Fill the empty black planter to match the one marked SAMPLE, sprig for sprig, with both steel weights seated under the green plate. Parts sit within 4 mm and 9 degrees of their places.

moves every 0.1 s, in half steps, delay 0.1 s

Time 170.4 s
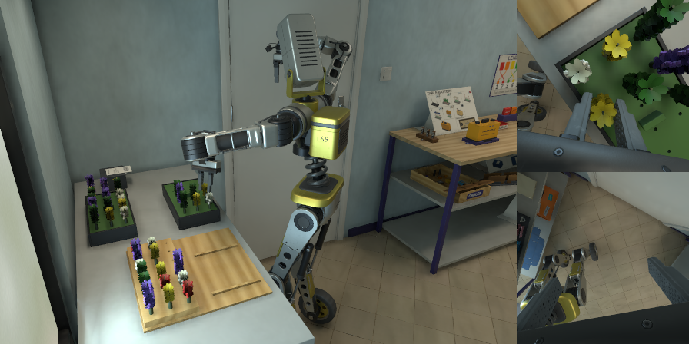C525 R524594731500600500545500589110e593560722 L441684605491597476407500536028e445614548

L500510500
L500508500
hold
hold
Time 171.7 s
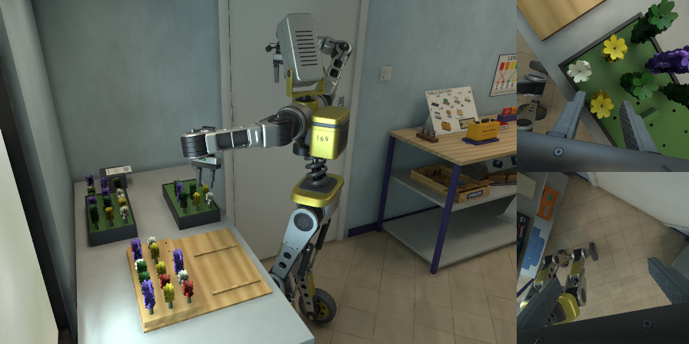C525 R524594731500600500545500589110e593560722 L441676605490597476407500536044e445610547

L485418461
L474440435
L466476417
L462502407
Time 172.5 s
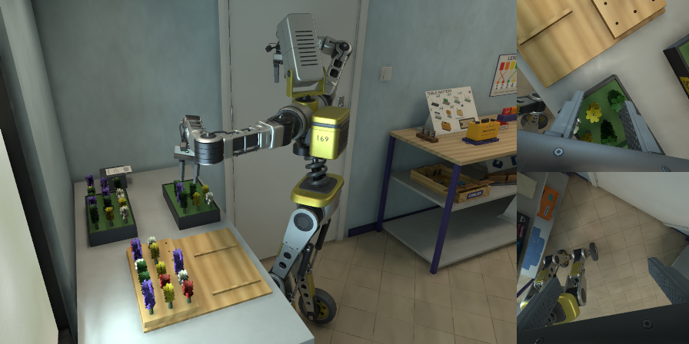C525 R525594731500600500545500589110e593560722 L429661576491597476407500536048e461606522

L460516406
L461518403
L461518403
L462516405
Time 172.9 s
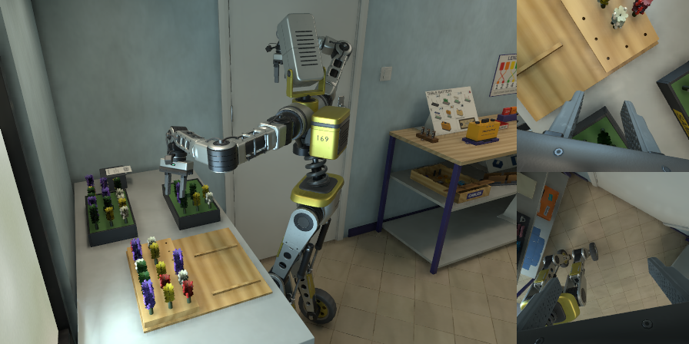C525 R525594731500600500545500589110e593560722 L421665555491597476407500536048e472608513

L462516405
L462516405
L462518405
L460518406
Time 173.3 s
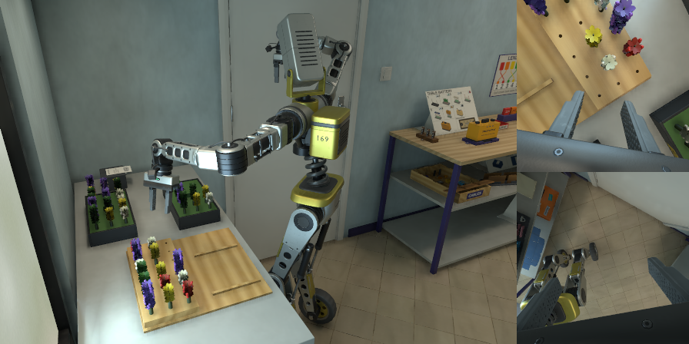C525 R525594731500600500545500589110e593560722 L412668534491597476407500536048e478608509

L460516406
L466516417
L475516439
L483514463
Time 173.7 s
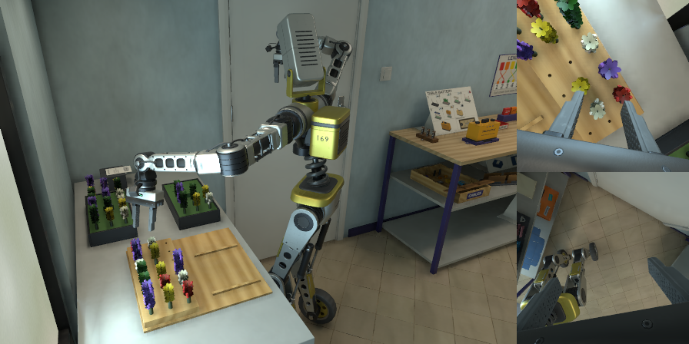C525 R524594731500600500545500589110e593560722 L403672514491597476407500536048e478608509

L491508486
hold
hold
hold
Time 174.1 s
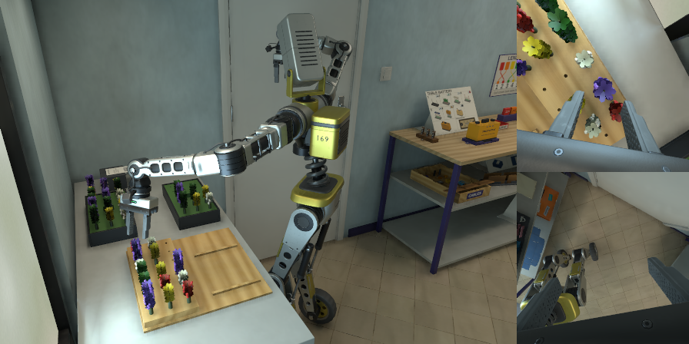C525 R525594731500600500545500589110e593560722 L401674509490597476407500536048e476609510

hold
L497524492
L496550487
L495560485
L496558487
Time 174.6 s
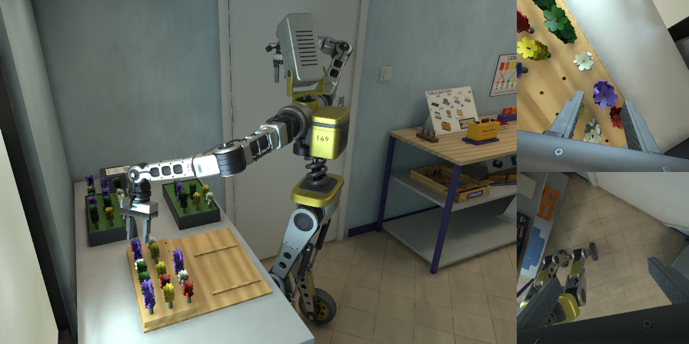C525 R525594731500600500545500589110e593560722 L401679507491597476407500536048e475609510

L496550489
L495540491
L497522492
L499506498
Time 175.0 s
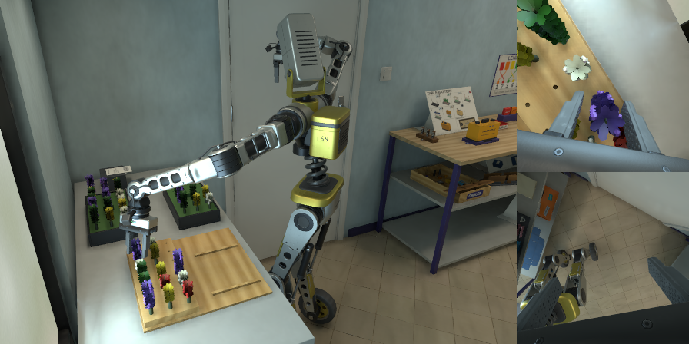C525 R525594731500600500545500589110e593560722 L400691505491597476407500536048e472611513

hold
L500498500500500500460
L500500500500500500460
L500500500500500500460
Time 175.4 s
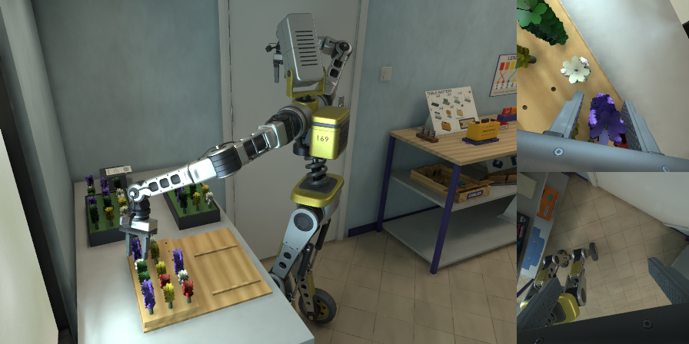C525 R525594731500600500545500589110e593560722 L400691505491597476407500536041e472611513

L500500500
L500494500
L501466502
L501432504
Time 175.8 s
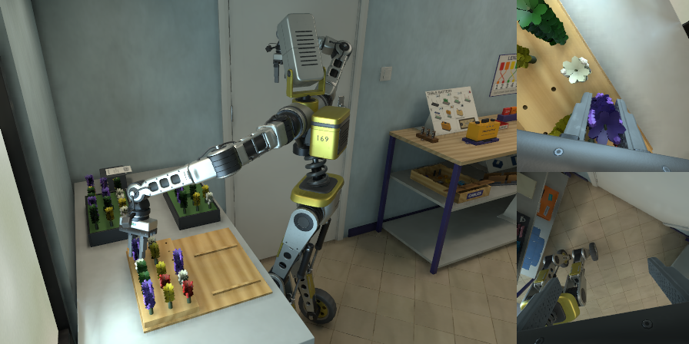C525 R524594731500600500545500589110e593560722 L399691505491597476407500536028e472611513

L504412518
L508410537
L513426563
L518446585
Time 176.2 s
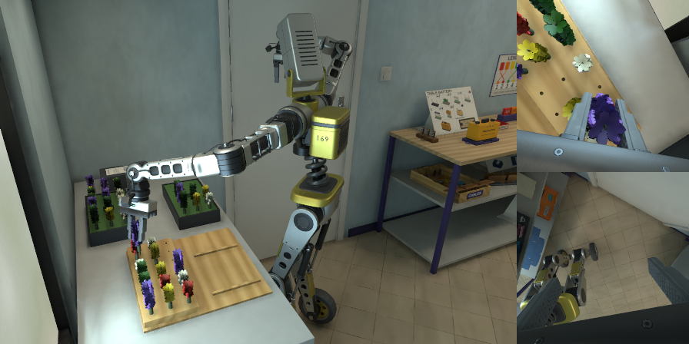C525 R525594731500600500545500589110e593560722 L401674509490597476407499536028e476609510

L522462598
L522474604
L522478604
L523478606
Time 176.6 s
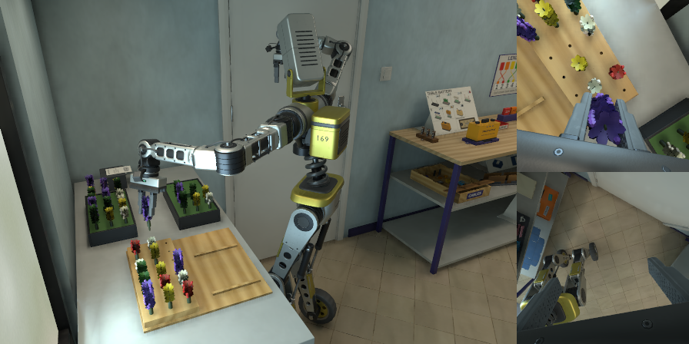C525 R525594731500600500545500589110e593560722 L405664529490596476407499536028e475608510

L523478606
Re500500500 L522478604e460494530
L522478604
L522476604
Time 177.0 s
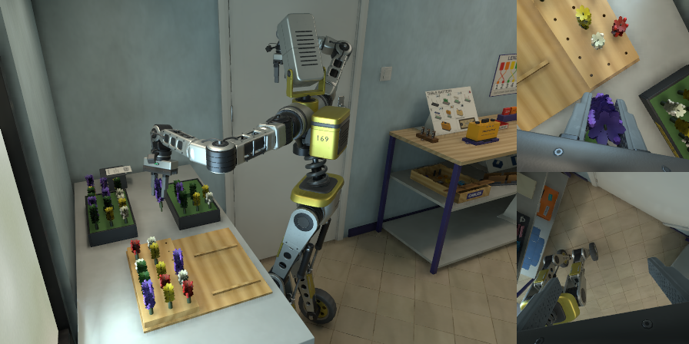C525 R525594731500600500545500589110e593560722 L411659552490597476407500536028e468608516

L524478604
L524478604
L522478604
L522476604e451486569
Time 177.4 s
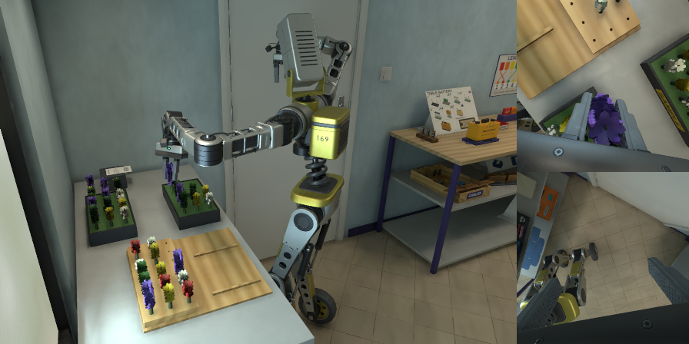C525 R524594731500600500545500589110e593560722 L416654575490597476407500536028e457607526

L522478602e454478577
L522482602e459472579
L522502598e467470577
L519526587e474480572
